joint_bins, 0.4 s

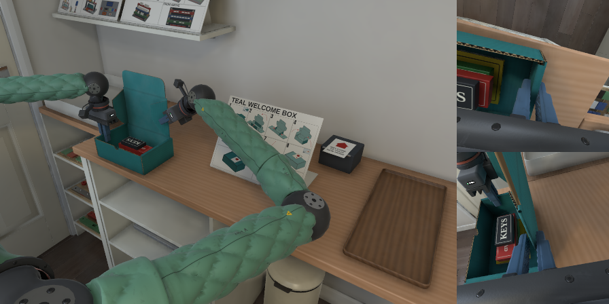R joints 81 25 -71 94 -77 54 -24, 813 166 145, 4 82 -57, 100 -5 0, 12. L joints 105 64 -101 111 96 -90 44, 716 378 60, 1 1 -100, 5 100 1, 9. Torso joints 519. Base. Camera -24 -576 661, 75 43 -51, 50 -87 1

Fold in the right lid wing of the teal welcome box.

128 126 128 125 128 129 126 14 128 128 128 128 128 128 128 0 128 128 128 128
